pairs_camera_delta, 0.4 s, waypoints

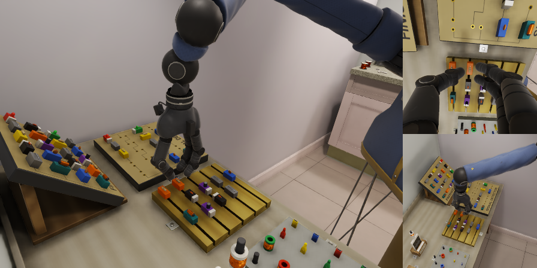R -60 91 682, -6 88 47, 73 -28 62, 21, tips 0 -23 176, 15 21 178, -15 21 178. Base. Camera 1261, 7 -88 -47

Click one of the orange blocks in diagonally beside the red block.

position x=+2 y=+2 z=-1 rotation rx=-0.3 ry=+0.0 rz=-0.1 grip=+1 thumb thumb_x=+0 thumb_y=+0 thumb_z=+0 index index_x=+0 index_y=+0 index_z=+0 middle middle_x=+0 middle_y=+0 middle_z=+0 | base forward=+0 left=+0 turn_left=+0.0
